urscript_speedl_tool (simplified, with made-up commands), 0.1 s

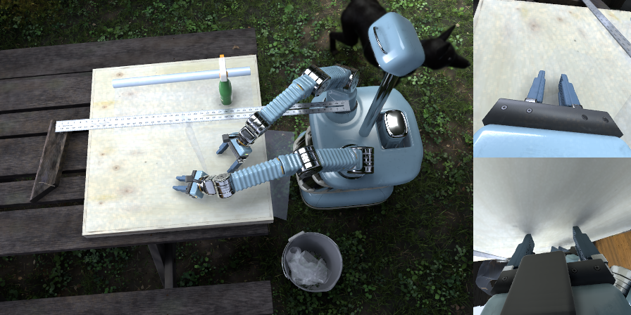R -121 1610 661, -57 76 -31, 48 0 -88, 80. L -302 1610 569, -83 51 23, 26 0 96, 29. Camera 2429, -5 92 39, 100 5 0

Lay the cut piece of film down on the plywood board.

right: speedl(in_tool([0.000, 0.000, 0.000, 0.00, 0.00, 0.00]), a=5)
right: rq_move(39)
left: speedl(in_tool([0.000, -0.076, 0.001, 0.43, 0.05, -0.18]), a=5)
left: rq_move(176)
